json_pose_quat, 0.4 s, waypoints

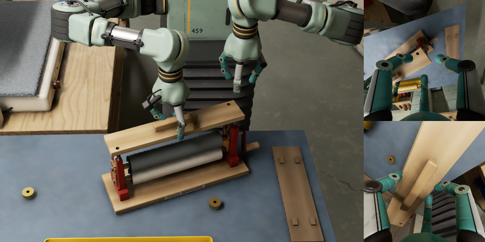R 488 -123 206, 2 2 -100, -93 -36 -3, 58, tips 0 -56 146, 16 22 142, -17 22 142. L 424 53 290, 0 0 -100, -27 96 0, 55, tips 0 35 147, 31 -18 147, -31 -18 147. Base. Camera 1491 -125 1148, -73 2 -68, 2 100 1
{"right": {"position": [0.488, -0.123, 0.206], "rotation": [0.017, -0.823, 0.567, -0.003], "gripper": 0.058, "thumb": [0.000, -0.056, 0.146], "index": [0.016, 0.022, 0.142], "middle": [-0.017, 0.022, 0.142]}, "left": {"position": [0.424, 0.053, 0.290], "rotation": [0.001, -0.136, 0.991, 0.001], "gripper": 0.055, "thumb": [0.000, 0.035, 0.147], "index": [0.031, -0.018, 0.147], "middle": [-0.031, -0.018, 0.147]}, "base": [0.000, 0.000, 0.000]}

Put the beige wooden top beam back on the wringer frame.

{"right": {"position": [0.488, -0.124, 0.201], "gripper": 0.043, "thumb": [0.000, -0.026, 0.141], "index": [0.009, 0.006, 0.137], "middle": [-0.009, 0.006, 0.137]}}
